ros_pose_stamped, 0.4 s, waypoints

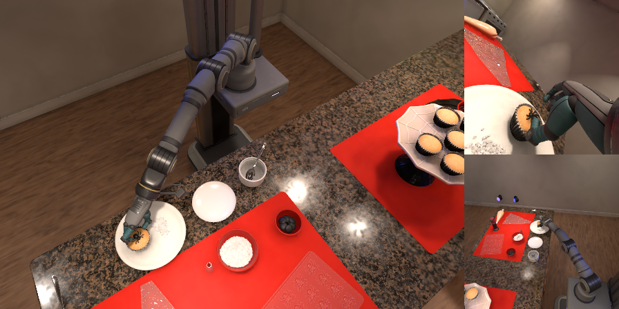R 471 -610 62, 22 -33 -92, 39 -84 39, 23, tips 14 15 90, 14 65 91, 5 36 62. Camera 786 -526 821, -44 30 -85, 55 84 2
pose: {position: {x: 0.4706, y: -0.6095, z: 0.0620}, orientation: {x: 0.956, y: 0.216, z: 0.070, w: 0.188}}
gripper: {position: 0.0232}
thumb: {thumb_x: 0.0136, thumb_y: 0.0146, thumb_z: 0.0901}
index: {index_x: 0.0135, index_y: 0.0646, index_z: 0.0912}
middle: {middle_x: 0.0051, middle_y: 0.0362, middle_z: 0.0623}

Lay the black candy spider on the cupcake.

pose: {position: {x: 0.4307, y: -0.5518, z: 0.1320}, orientation: {x: 0.951, y: 0.212, z: 0.081, w: 0.210}}
gripper: {position: 0.0238}
thumb: {thumb_x: 0.0126, thumb_y: 0.0138, thumb_z: 0.0901}
index: {index_x: 0.0130, index_y: 0.0650, index_z: 0.0913}
middle: {middle_x: 0.0052, middle_y: 0.0362, middle_z: 0.0624}
